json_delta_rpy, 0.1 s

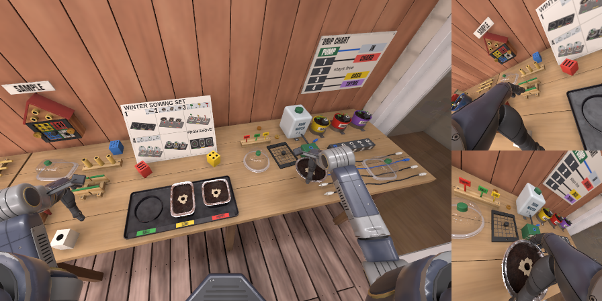R 535 -348 950, 0 -1 -100, 94 -34 0, 96, tips 15 -21 118, 21 112 121, 4 112 123, -13 111 119, -28 104 103. L 361 479 1013, 0 0 -100, -83 -57 0, 96, tips 15 20 119, 21 -112 121, 4 -114 121, -13 -115 117, -29 -112 97. Base. Head 0 49. Camera 111 0 1549, 66 0 -75, 0 -100 0

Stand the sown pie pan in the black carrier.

{"right": {"position": {"x": -4.1, "y": 23.4, "z": 0.1}, "rotation": {"roll": -0.2, "pitch": 0.0, "yaw": 1.9}}}
